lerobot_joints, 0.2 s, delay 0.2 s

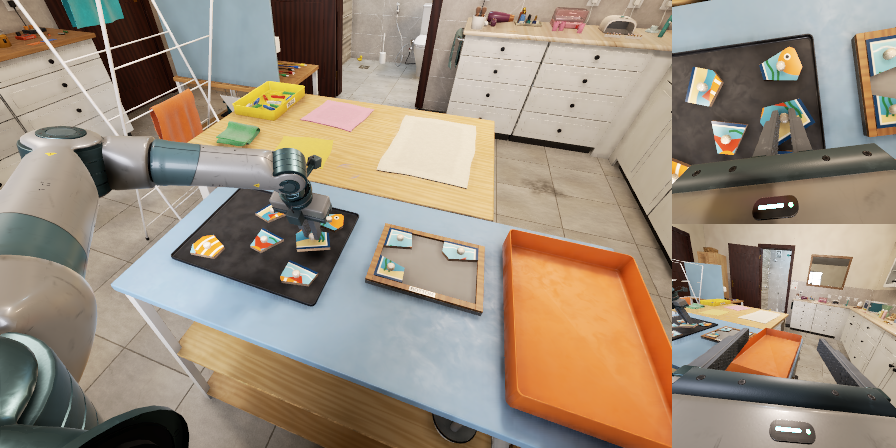R joints -44 24 66 141 112 -48 138, 339 -449 272, 93 36 -7, 36 -93 -3, 128. L joints 81 58 -97 109 -117 68 64, 633 352 58, 33 3 -94, 11 -99 0, 18. Torso joints 706. Base. Head 26 43. Camera 127 37 637, 66 32 -68, 44 -90 0
{"right_j1.pos": -44.2, "right_j2.pos": 23.6, "right_j3.pos": 66.0, "right_j4.pos": 140.6, "right_j5.pos": 112.0, "right_j6.pos": -48.1, "right_j7.pos": 138.3, "right_grip.pos": 100, "left_j1.pos": 81.1, "left_j2.pos": 57.9, "left_j3.pos": -96.9, "left_j4.pos": 109.3, "left_j5.pos": -117.1, "left_j6.pos": 68.4, "left_j7.pos": 64.0, "left_grip.pos": 14, "t1.pos": 706.3, "forward.pos": 0.0, "left.pos": 0.0, "turn_left.pos": 0.0, "pan.pos": 25.9, "tilt.pos": 42.6}

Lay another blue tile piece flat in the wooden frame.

{"right_j1.pos": -44.3, "right_j2.pos": 23.7, "right_j3.pos": 66.1, "right_j4.pos": 140.7, "right_j5.pos": 112.0, "right_j6.pos": -48.1, "right_j7.pos": 138.5, "right_grip.pos": 100, "left_j1.pos": 84.1, "left_j2.pos": 46.9, "left_j3.pos": -96.6, "left_j4.pos": 110.8, "left_j5.pos": -115.7, "left_j6.pos": 72.8, "left_j7.pos": 67.2, "left_grip.pos": 0, "t1.pos": 705.5, "forward.pos": 0.0, "left.pos": 0.0, "turn_left.pos": 0.0, "pan.pos": 25.8, "tilt.pos": 42.6}
